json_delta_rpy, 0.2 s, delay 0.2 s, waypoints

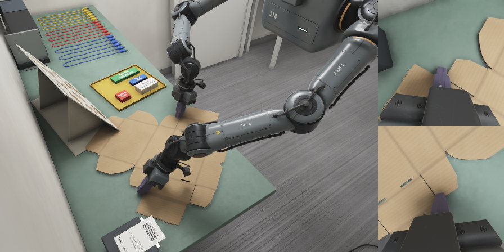R 434 -155 838, 30 8 -95, 25 -97 0, 0. L 730 94 840, 58 -16 -80, -47 -87 -16, 0. Base. Camera 892 578 1622, -41 -59 -70, -84 55 3

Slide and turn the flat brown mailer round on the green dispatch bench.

{"right": {"position": {"x": -24.9, "y": 39.0, "z": -0.9}, "rotation": {"roll": 0.0, "pitch": 0.1, "yaw": 0.0}}, "left": {"position": {"x": -37.6, "y": 54.8, "z": -1.1}, "rotation": {"roll": 5.8, "pitch": 7.3, "yaw": -2.4}}, "base": {"forward": -0.1, "left": 0.1, "turn_left": 0.0}}
